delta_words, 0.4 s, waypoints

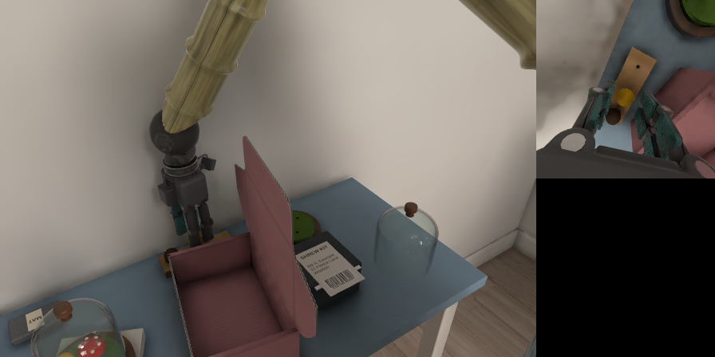R -180 578 669, 0 100 0, 64 0 -77, 44. Base. Camera 654, -3 56 83, 100 5 0

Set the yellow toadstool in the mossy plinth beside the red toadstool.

R down 18 tipaway 0 B500500500
